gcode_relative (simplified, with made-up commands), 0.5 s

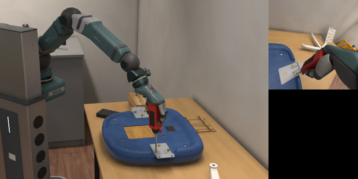R -23 -703 219, 9 -5 -99, -27 -96 2, 36, tips 15 21 124, 21 71 125, 5 72 125. Base. Camera -1139 -1267 787, 81 48 -34, 52 -85 3

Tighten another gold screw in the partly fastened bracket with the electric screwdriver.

G91 G1 X-1.7 Y0.8 Z-0.8 A-0.1 B-0.6 C-1.0 S20.4
